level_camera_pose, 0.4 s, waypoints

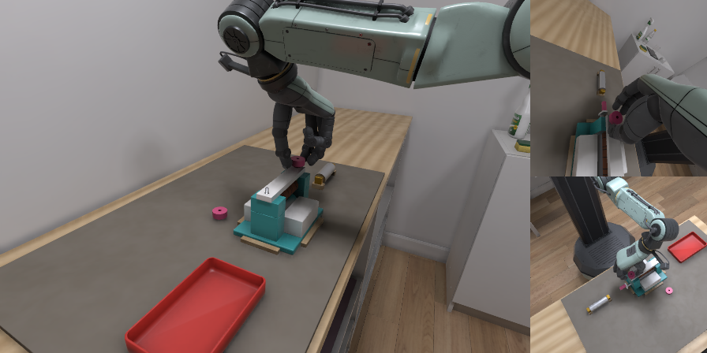R 70 207 559, 1 100 0, 84 0 55, 33, tips 19 30 148, 31 82 150, 8 82 149, -13 48 80. Camera 334, 1 41 91, 100 -2 0
R518552390501600500584500555033t500500500i500500500m500500500r500500500

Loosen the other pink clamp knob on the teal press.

R517552390501600500581500559021t500505500i500494500m500493500
